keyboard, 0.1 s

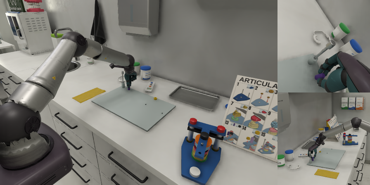R -72 502 1035, 0 100 0, 5 0 100, 10, tips 15 32 125, 24 56 125, 6 58 125, -10 40 66, -22 39 59. Base. Camera 549, 0 48 88, 100 1 0

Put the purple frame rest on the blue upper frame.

> r3 x10
